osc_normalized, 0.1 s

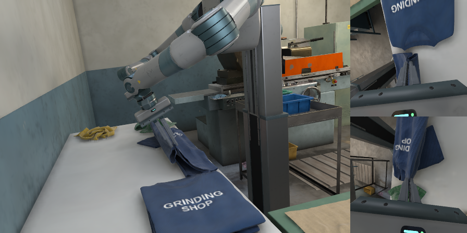R 433 -292 958, -38 0 -92, 92 0 -38, 4. L 436 307 958, -38 1 -92, 92 -1 -38, 6. Base. Camera 622 1247 1287, -21 -95 -23, -96 24 -11

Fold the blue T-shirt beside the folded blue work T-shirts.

[0.062, -0.002, -0.053, 0.000, 0.000, 0.000, 1.00, 0.063, 0.001, -0.053, 0.000, 0.000, 0.000, 0.89, 0.000, 0.000, 0.000]
